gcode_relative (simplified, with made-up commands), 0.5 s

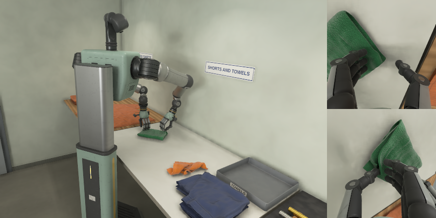R 499 -188 49, -35 27 -90, -70 56 44, 11, tips 0 -15 144, 23 14 146, 0 14 146, -23 14 146. L 484 -3 37, -2 -5 -100, 57 82 -5, 67, tips 0 43 145, 23 -42 147, 0 -41 146, -23 -42 147. Base. Camera -1009 -755 722, 89 35 -30, 37 -93 5

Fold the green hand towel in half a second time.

T1 G91 G1 X2.2 Y-1.5 Z-1.2 A0.0 B0.0 C0.0 S2.5
T1 M100 (thumb) 0.0 4.2 -0.3
T1 M100 (index) 0.0 -3.5 0.4
T1 M100 (middle) 0.0 -4.6 -0.1
T1 M100 (ring) 0.0 -3.5 0.4
T2 G91 G1 X0.0 Y0.0 Z0.0 A0.0 B0.0 C0.0 S67.3
